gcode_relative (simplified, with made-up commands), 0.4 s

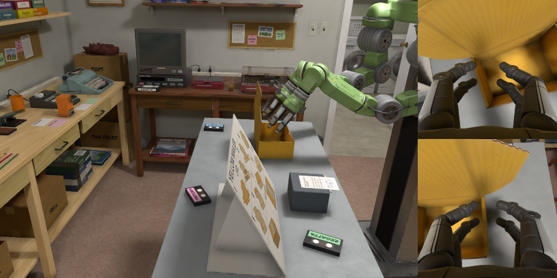R 599 -47 991, 59 -9 -80, -15 -99 -1, 32, tips 19 -24 146, 18 24 146, -18 24 146, -18 -24 146. L 605 138 1004, 54 -5 -84, -43 -88 -22, 40, tips 19 29 146, 18 -28 147, -18 -28 147, -18 27 147. Base. Camera 961 1432 1522, -6 -91 -40, -100 6 1

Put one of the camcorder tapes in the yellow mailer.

T1 G91 G1 X-23.5 Y-93.5 Z10.3 A5.2 B4.2 C-7.5 S79.3
T1 M100 (thumb) 0.0 -23.0 0.3
T1 M100 (index) 0.0 22.4 0.2
T1 M100 (middle) 0.0 22.9 0.1
T1 M100 (ring) 0.0 -23.4 0.2
T2 G91 G1 X-46.7 Y-71.4 Z-0.2 A16.0 B10.3 C-33.0 S82.7
T2 M100 (thumb) 0.0 13.7 0.0
T2 M100 (index) 0.0 -13.4 -0.1
T2 M100 (middle) 0.0 -13.5 0.0
T2 M100 (ring) 0.0 14.6 -0.1
